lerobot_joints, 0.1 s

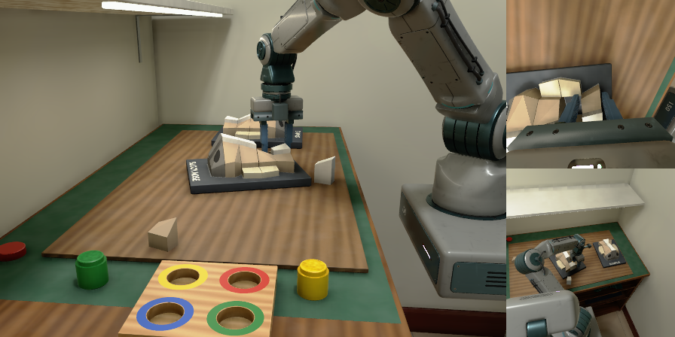R joints -46 45 -83 119 50 65 13, 462 -106 57, 0 -1 -100, -96 -28 0, 42. Torso joints 389. Base. Camera 409 924 334, 10 -95 -30, -99 -10 0
{"j1.pos": -45.7, "j2.pos": 45.3, "j3.pos": -83.0, "j4.pos": 118.6, "j5.pos": 50.5, "j6.pos": 65.2, "j7.pos": 13.0, "grip.pos": 38, "t1.pos": 389.2, "forward.pos": 0.0, "left.pos": 0.0, "turn_left.pos": 0.0}

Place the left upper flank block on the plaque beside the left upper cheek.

{"j1.pos": -46.3, "j2.pos": 44.7, "j3.pos": -84.0, "j4.pos": 118.3, "j5.pos": 49.5, "j6.pos": 65.9, "j7.pos": 13.4, "grip.pos": 38, "t1.pos": 389.3, "forward.pos": 0.1, "left.pos": 0.0, "turn_left.pos": 0.0}
